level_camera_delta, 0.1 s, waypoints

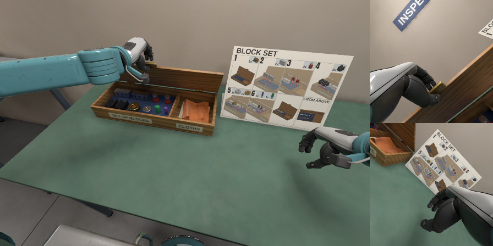R 342 361 201, 0 100 0, 21 0 98, 34, tips 15 22 124, 21 71 125, 4 72 125. L -131 239 506, 13 78 62, -16 63 -76, 23, tips 15 -28 125, 21 -65 125, 4 -66 125. Base. Head 12 48. Camera 490, 0 74 67, 100 0 0

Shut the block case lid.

R499500501499500500501t500500500i500501500m500500501 L499505495500500500499t500499500i500500500m500500500 B500500500
